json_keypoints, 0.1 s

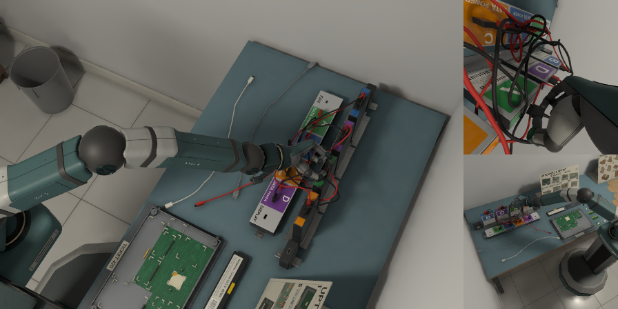R 570 -637 174, 0 -90 -43, 99 6 -13, 9, tips 18 30 107, 18 63 108, 6 45 63. Base. Camera -12 -760 1431, 36 26 -89, 46 -88 -7
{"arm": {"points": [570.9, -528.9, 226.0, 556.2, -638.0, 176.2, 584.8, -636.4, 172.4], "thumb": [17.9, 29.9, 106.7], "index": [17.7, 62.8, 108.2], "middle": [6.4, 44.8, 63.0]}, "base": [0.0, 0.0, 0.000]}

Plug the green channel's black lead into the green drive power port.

{"arm": {"points": [570.5, -530.4, 229.1, 559.6, -637.4, 174.9, 579.4, -636.3, 172.4], "thumb": [18.4, 33.8, 104.7], "index": [18.3, 56.8, 105.5], "middle": [6.5, 44.8, 63.0]}}
